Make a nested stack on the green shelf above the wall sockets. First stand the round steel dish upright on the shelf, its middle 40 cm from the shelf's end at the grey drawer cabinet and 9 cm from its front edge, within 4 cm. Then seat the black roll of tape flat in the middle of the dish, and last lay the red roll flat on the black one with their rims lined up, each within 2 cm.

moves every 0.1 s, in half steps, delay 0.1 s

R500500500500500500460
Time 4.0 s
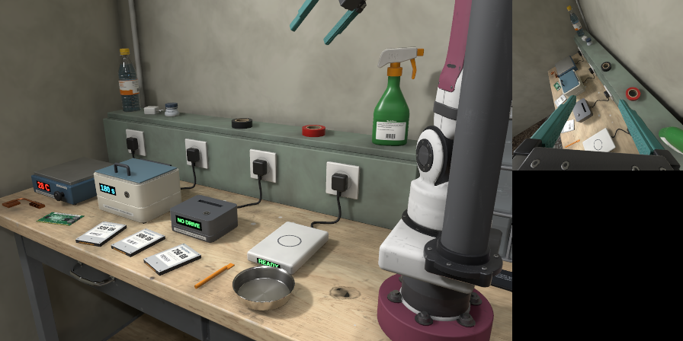C519 R523507492448569551585534540080

R494512496500500500460
R486528486500498500460
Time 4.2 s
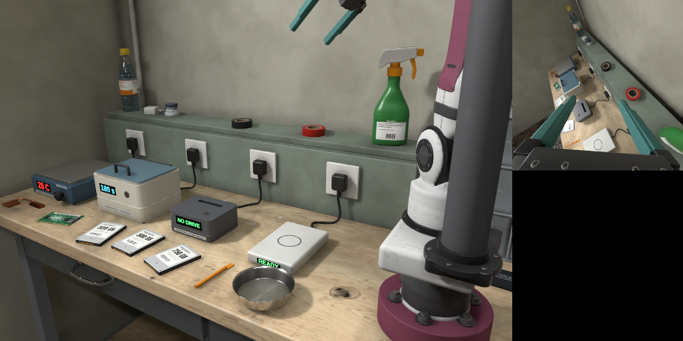C519 R523508492448568551585534540072

R476548477499492498460
R467568470499484496473
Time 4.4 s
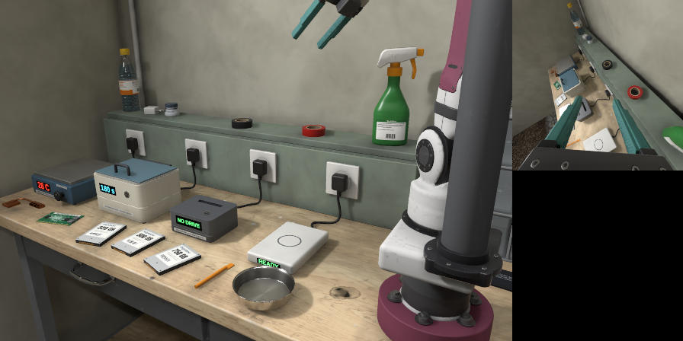C519 R520513490447569550584534542043

R462578463499474496500
R463582459498466494500
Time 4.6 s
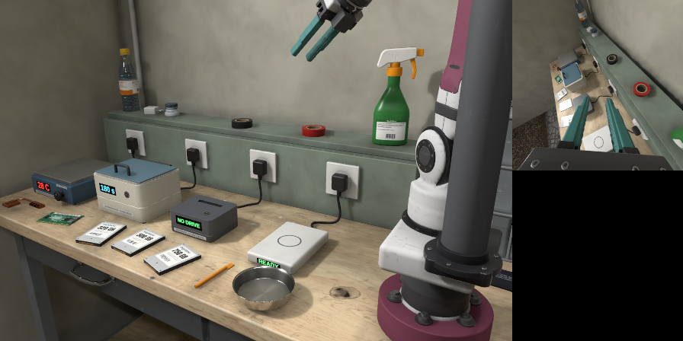C519 R516522486444570545580533550030

R466584455495464493500
R467582453495462493500
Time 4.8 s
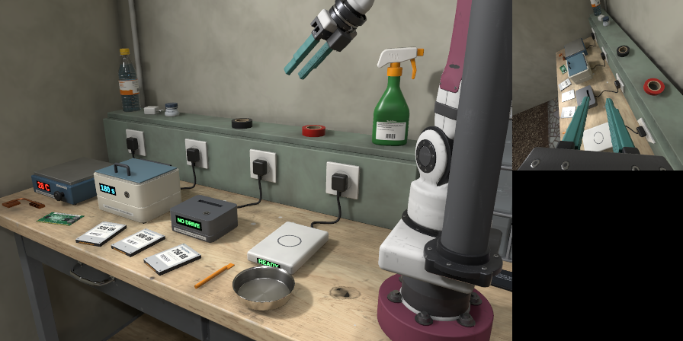C519 R512531481440572536574531560030

R471580451498462494500
R474580448498462494500
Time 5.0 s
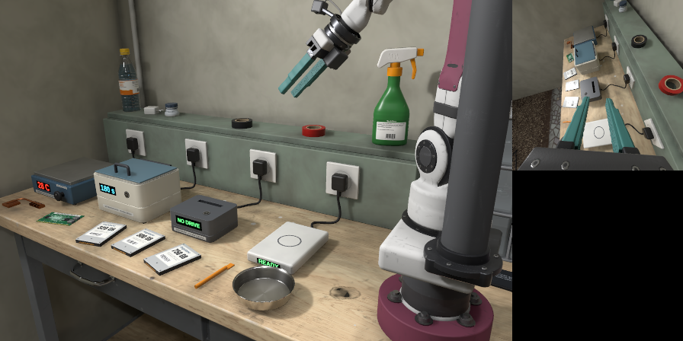C519 R509540475437573527565530570030

R476580443495462493500
R480578441495462493500
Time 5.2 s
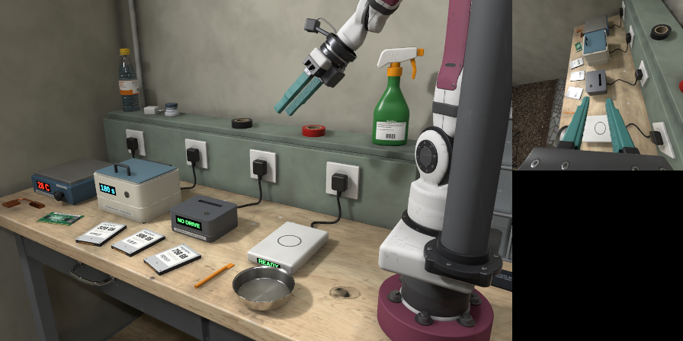C519 R506549469436575517555529578030

R484576437497462493500
R488574434497462493500
